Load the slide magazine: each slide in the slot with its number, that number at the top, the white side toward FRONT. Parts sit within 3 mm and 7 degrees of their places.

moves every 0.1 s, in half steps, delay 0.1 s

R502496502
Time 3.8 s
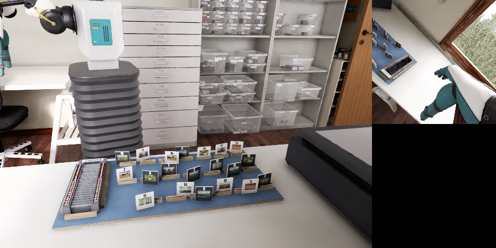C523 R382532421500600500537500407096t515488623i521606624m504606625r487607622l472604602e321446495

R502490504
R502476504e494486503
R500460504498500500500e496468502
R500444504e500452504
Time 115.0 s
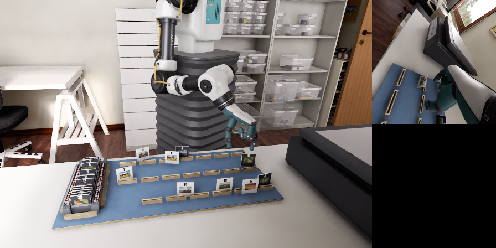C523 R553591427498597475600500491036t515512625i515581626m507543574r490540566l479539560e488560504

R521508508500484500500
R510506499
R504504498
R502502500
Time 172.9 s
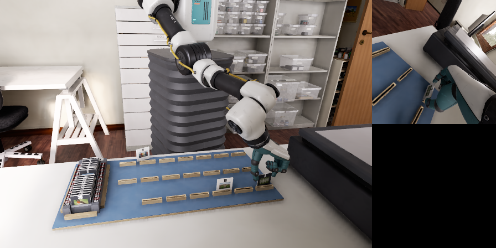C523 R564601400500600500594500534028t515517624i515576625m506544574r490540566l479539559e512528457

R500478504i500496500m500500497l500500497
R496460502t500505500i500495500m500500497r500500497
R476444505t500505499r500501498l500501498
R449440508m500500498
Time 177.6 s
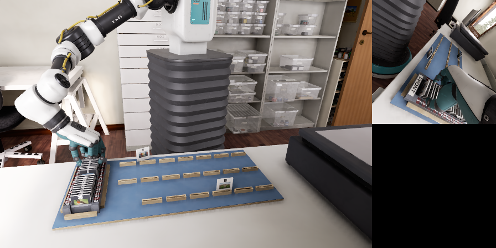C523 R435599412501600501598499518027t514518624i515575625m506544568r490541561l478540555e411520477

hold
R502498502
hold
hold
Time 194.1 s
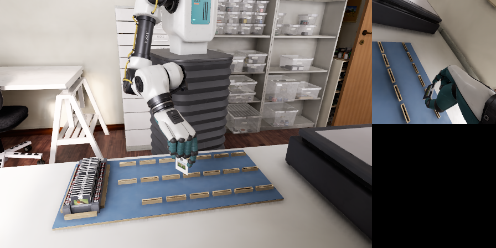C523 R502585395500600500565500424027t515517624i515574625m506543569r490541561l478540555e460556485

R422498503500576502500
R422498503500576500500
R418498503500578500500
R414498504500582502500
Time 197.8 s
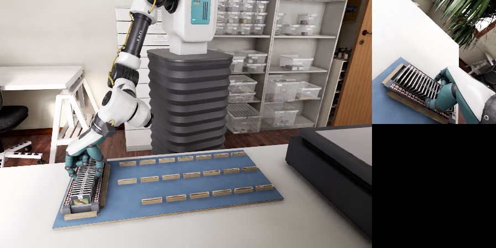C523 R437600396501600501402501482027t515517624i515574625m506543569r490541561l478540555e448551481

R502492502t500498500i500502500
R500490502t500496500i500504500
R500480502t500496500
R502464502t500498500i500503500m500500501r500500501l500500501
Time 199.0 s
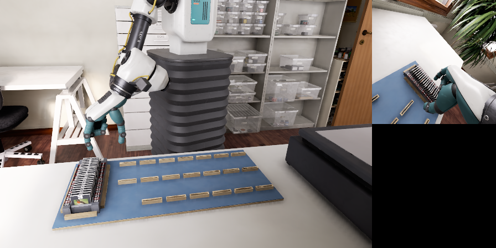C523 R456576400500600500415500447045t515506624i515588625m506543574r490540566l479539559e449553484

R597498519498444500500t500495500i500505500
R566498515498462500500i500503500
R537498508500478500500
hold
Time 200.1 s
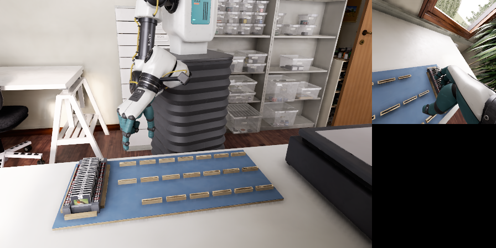C523 R474576404500600500440500420053t515500624i515593625m506543574r490540566l479539559e465559493

hold
R502498502
hold
hold
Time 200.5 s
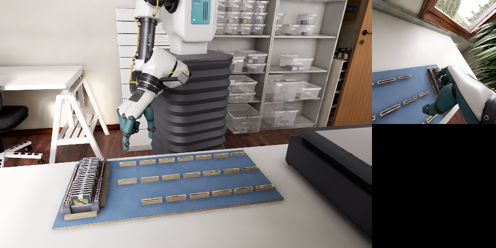C523 R474576403500600500440500420053t515500624i515593625m506543574r490540566l479539559e465559493

R502496502
hold
hold
hold
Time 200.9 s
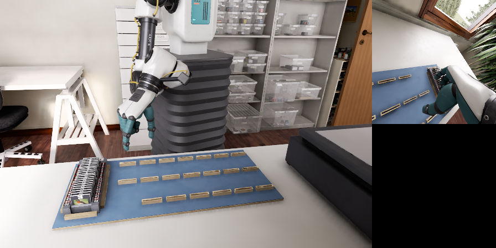C523 R474576404500600500440500420053t515500624i515593625m506543574r490540566l479539559e465559493

done
